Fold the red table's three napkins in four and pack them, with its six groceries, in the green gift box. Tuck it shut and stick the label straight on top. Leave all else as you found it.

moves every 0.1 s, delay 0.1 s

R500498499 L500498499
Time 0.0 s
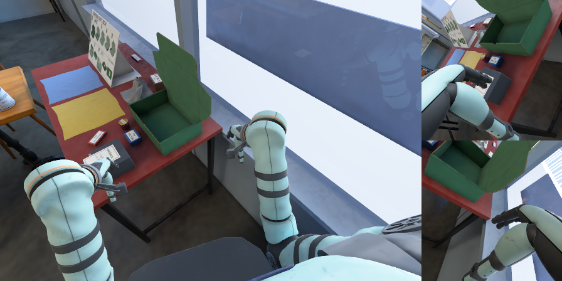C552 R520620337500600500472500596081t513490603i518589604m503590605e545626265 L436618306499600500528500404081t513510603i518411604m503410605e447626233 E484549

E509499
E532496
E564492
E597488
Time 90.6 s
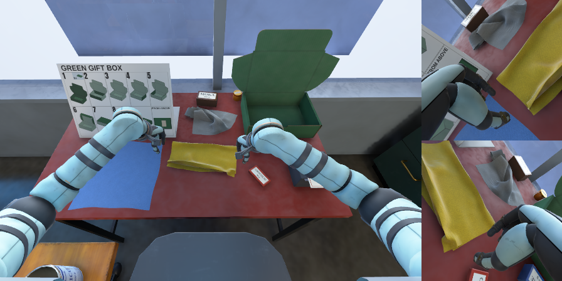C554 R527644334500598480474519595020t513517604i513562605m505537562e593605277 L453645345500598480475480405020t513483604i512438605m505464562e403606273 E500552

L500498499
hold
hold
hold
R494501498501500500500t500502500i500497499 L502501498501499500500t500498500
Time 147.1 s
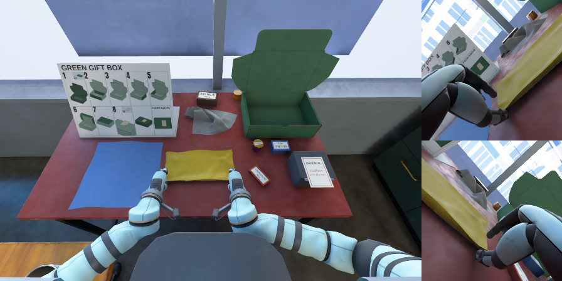C554 R519662322500588547500453588014t513521604i512558605m505537562e588620254 L459662322500588547500547412014t512479605i513442605m506463562e406620229 E500552

R501476496495498500500t500492500e507496503 L500473497495500500500
R500478498496496499500 L499470498495500500500
R499483500498491497500 L497471502495500500500
R498489501500487496500 L496474505495501500500
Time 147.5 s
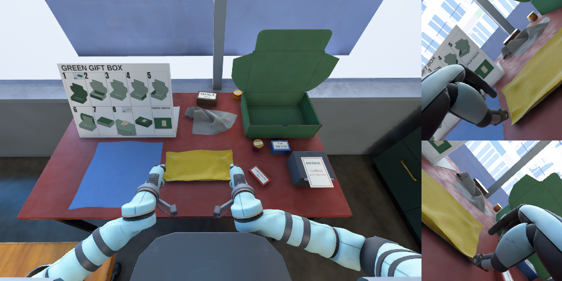C554 R519653321499591542496458591026t513513604i512566605m505537562e591618255 L458651320500591540500540409014t512479605i513442605m506463562e404618230 E500552

R496493503501486496500 L496476508495502500500
R495493505501486496500 L495478511495502501500e493495520
R493494505501485496500 L494479513496502501500e493495522
R493495505502485496500 L492480514496501500500e494495521
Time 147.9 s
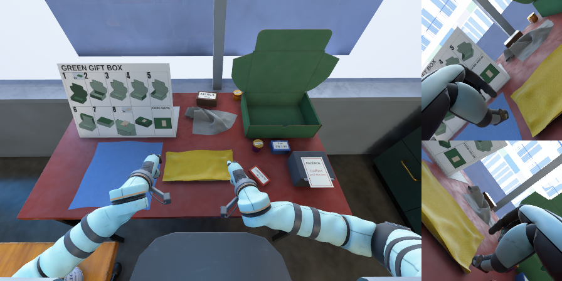C554 R517649322496591542475459588027t513513604i512567605m505537562e596612262 L456641324500594533498533406014t512479605i513442605m506463562e401617237 E500552

R492496506501486496500 L492481515495501500500
R491495506501486497500 L492482516495502500500
R491496506501485497500e504481523 L491483517496502500500
R491497506501485496500e503480524 L491483516496502500500
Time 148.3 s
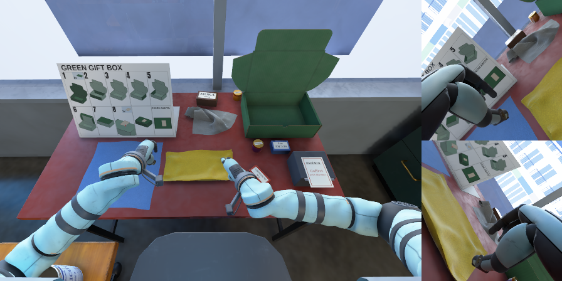C554 R513648325493590543454459579027t513512604i512567605m505537562e599605271 L453634330501597526495526404014t512479605i513442605m506463562e399614246 E500552

R491497506501486496500e501481522 L492482516495502500500
R491497506501486496500 L492482515496501500500
R492498505501486495500 L492483514497501500500
R492498505502486494500 L492483513498502501500
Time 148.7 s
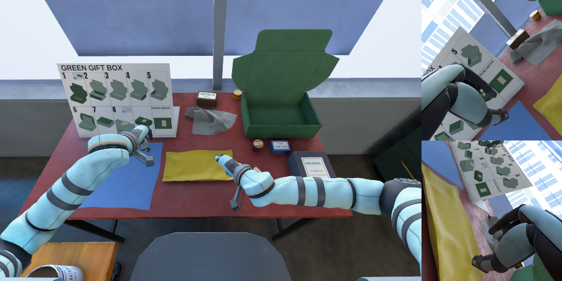C554 R510647327489590542438461568027t513512604i512567605m505537562e600597281 L449627337501598520493520402014t512479605i513442605m506463562e396610255 E500552

R491498505502487493500 L492483512499502501500
R491499504502488492500 L493483511
R492500504502488492500 L492483512500501500500
R492501505502488491500 L492483512500502500500
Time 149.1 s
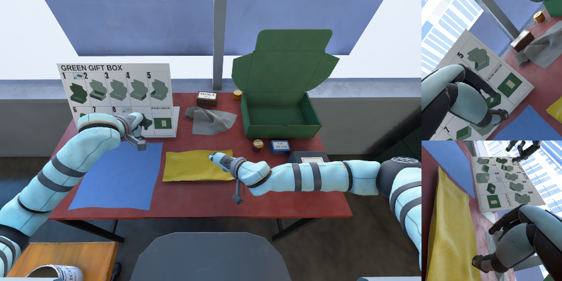C554 R506647330490590543422466552027t513512604i512567605m505537562e597590289 L446621343501598517490517402014t512479605i513442605m506463562e394606262 E500552

R491501505502488491500 L493483511
R491501504502488492500 L492484511500501500500
R491502504502488492500e483480520 L492484512500502500500
R491502504503488491500 L493484512
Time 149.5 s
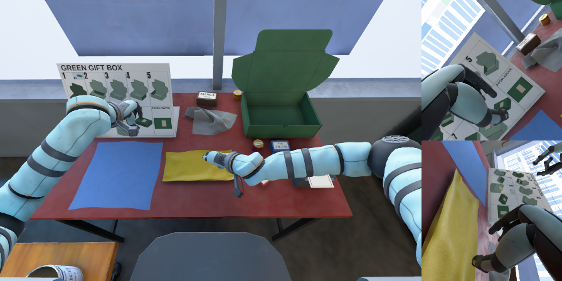C555 R502648332494589545409477533027t513512604i512567605m505537562e592583297 L442613349502599517488517402014t512479605i513442605m506463562e392601267 E500552

R491503504503488491500 L492484512501502500500
R491503504502488491500 L492485511
R491503504502488491500 L492485511500502500500
R491504504502489492500 L492486511
